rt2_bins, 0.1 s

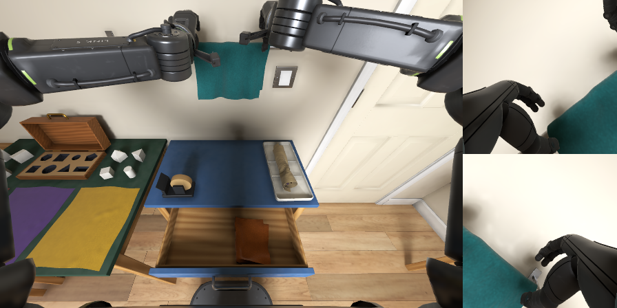R 666 -90 1302, 74 0 -67, 67 0 74, 50, tips 12 8 104, 20 70 106, 5 70 105, -8 34 56, -18 33 50. L 661 99 1293, 85 1 -53, -53 -1 -85, 50, tips 13 -9 104, 20 -71 106, 5 -71 105, -8 -33 55, -18 -33 50. Base. Head 0 46. Camera 135 0 1384, 69 0 -72, 0 -100 0

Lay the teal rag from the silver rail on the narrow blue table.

0 129 128 127 128 128 128 97 128 128 128 128 128 128 128 128 128 128 128 128 128 128 128 130 127 127 128 128 128 97 128 128 128 128 128 128 128 128 128 128 128 128 128 128 128 128 128 128 128 128
